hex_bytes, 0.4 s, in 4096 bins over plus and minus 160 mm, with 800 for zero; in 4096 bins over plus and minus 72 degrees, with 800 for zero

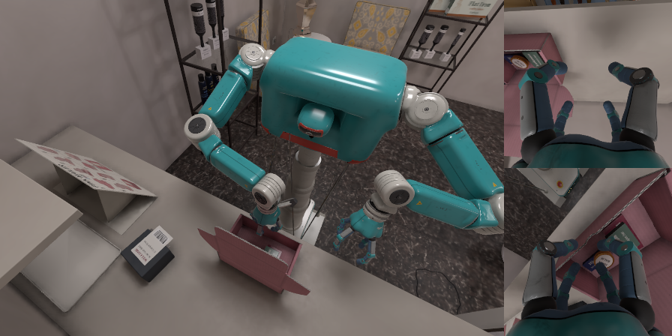R 53 736 335, 1 100 -1, -47 -1 -88, 41, tips 0 -28 123, 27 0 123, 0 26 123, -27 0 123. L 286 655 234, -26 91 -33, 92 33 18, 79, tips 0 46 123, 46 0 123, 0 -46 123, -46 0 123. Base. Camera 1696, 1 79 62, 100 -1 0

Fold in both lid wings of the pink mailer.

40584E61D6A591B78A7988007CF7FF8348008048008327FE7CC80080471941F7858957825045F9800800800800800800800800800800800800800800800
